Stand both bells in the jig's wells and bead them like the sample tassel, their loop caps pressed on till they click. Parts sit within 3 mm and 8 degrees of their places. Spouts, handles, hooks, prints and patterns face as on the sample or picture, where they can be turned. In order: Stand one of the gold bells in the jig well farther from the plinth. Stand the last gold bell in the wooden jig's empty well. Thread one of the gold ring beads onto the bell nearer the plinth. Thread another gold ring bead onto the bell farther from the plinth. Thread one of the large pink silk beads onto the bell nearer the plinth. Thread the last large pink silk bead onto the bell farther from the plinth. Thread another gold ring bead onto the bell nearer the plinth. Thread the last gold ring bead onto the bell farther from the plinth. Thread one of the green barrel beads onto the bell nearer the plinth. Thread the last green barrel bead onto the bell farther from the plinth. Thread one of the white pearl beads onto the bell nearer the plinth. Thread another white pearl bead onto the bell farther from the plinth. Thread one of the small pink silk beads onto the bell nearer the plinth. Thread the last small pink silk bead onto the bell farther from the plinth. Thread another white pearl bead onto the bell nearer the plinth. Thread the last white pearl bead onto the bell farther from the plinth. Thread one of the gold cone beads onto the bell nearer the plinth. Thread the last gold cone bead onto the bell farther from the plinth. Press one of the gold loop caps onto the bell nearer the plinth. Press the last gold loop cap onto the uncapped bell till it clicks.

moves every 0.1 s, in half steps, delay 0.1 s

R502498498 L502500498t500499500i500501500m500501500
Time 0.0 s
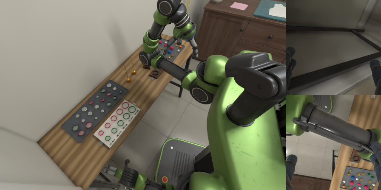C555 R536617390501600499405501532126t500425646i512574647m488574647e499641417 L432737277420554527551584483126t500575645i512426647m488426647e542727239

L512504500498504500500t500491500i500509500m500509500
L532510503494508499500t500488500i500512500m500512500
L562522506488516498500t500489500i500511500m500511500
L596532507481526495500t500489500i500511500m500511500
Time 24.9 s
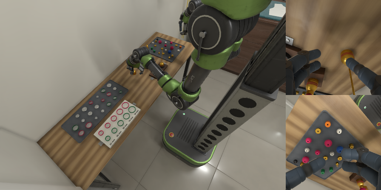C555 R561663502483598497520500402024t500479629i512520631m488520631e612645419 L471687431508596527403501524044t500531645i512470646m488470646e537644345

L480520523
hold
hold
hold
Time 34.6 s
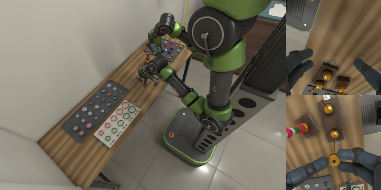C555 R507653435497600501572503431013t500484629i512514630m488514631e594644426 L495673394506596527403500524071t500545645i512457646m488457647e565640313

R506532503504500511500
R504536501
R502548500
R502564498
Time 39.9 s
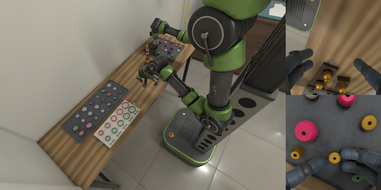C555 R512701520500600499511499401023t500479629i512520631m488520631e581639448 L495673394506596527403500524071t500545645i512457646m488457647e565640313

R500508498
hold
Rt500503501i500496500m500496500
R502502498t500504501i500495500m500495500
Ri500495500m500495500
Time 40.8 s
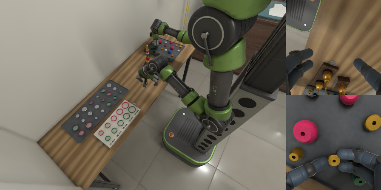C555 R512702520500600500511500401013t500484629i512514631m488514631e581638448 L495673394506596527403500524071t500545645i512457646m488457647e565640313

Rt500502498i500498498m500499498
hold
Rt500502499
hold
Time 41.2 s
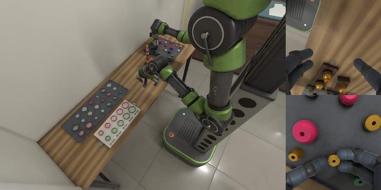C555 R512702520500600500511500401013t500484629i512514630m488514630e581639448 L495673394506596527403500524071t500545645i512457646m488457647e565640313

hold
R503494496
R503482494
R504460486500498500500
R504436472500494500500
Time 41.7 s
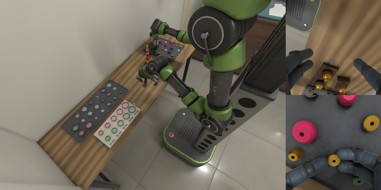C555 R512701519500600500511500401013t500484629i512514631m488514630e581639448 L495673394506596527403500524071t500545645i512457646m488457647e565640313

R509418443500486500500
R512408413500480500500
R516406389500474500500
R517404379500472500500
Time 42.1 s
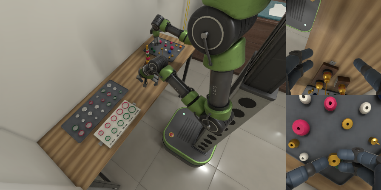C555 R513689511500600500518500402013t500484629i512514631m488514630e585641444 L495673394506596527403500524071t500545645i512457646m488457647e565640313

R518404375500472500500
R518404373498472500500
R518406373498470500500
R518406373498470500500
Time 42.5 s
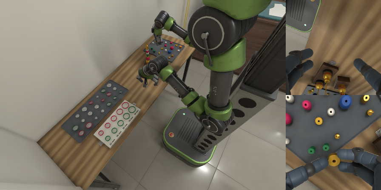C555 R516674492499600501532501405013t500484629i512514631m488514630e592643435 L495673394506596527403500524071t500545645i512457646m488457647e565640313

R518408373498468500500
R519410371498466500500
R519416367498468500500
R519428367498472498500
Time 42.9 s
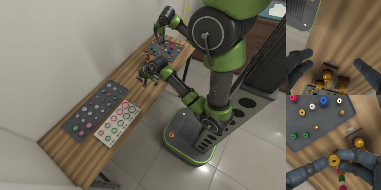C555 R518660473499600500548501412013t500484629i512514631m488514630e597644431 L495673394506596527403500524071t500545645i512457646m488457647e565640313

R519450383498478498500
R515472405498484500500
R510488439498490500500
hold
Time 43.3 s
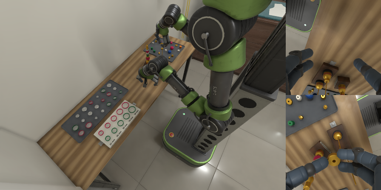C555 R520653456500600500557500418013t500484629i512514631m488514630e600645428 L495673394506596527403500524071t500545645i512457646m488457647e565640313

hold
hold
hold
R504514499
R506528499500498500500
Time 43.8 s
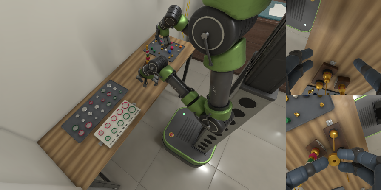C555 R521653453500600500559500419013t500484629i512514631m488514630e601645427 L495673394506596527403500524071t500545645i512457646m488457647e565640313

R506536499
R504534501
R502532500
R502536500
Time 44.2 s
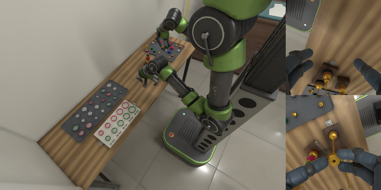C555 R521657453500600499559499420013t500484629i512514631m488514630e604645427 L495673394506596527403500524071t500545645i512457646m488457647e565640313

R502552498
R500568498
R502582498
R502586500
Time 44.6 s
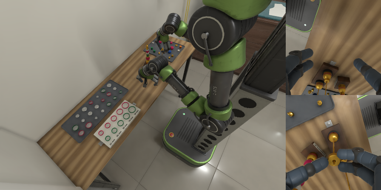C555 R521664453500600499559499420013t500484629i512514631m488514630e608645426 L495673394506596527403500524071t500545645i512457646m488457647e565640313

R502576500
R502560500t500501500m500499500
R500538498i500499500
R502522498t500499500i500501500m500501500
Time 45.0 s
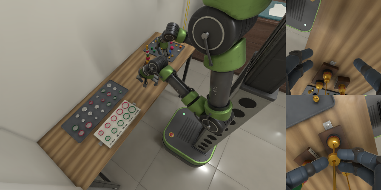C555 R521676453500600499559499420013t500484629i512514630m488514630e613645425 L495673394506596527403500524071t500545645i512457646m488457647e565640313

R502510498t500498500i500502500m500502500
Rt500496500i500504500m500504500
Rt500491500i500510500m500509500
Rt500493500m500509500
